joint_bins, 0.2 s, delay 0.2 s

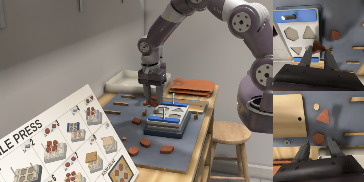R joints 10 44 13 82 1 41 70, 521 -272 60, 0 1 -100, 99 15 0, 57. L joints -22 32 19 86 14 43 -91, 458 -11 105, -6 -15 -99, 97 -22 -2, 39. Torso joints 674. Base. Camera 151 1191 548, 29 -91 -31, -95 -30 -1

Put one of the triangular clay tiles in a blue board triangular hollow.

129 128 128 128 129 128 128 153 131 124 132 134 129 124 107 98 128 128 128 128
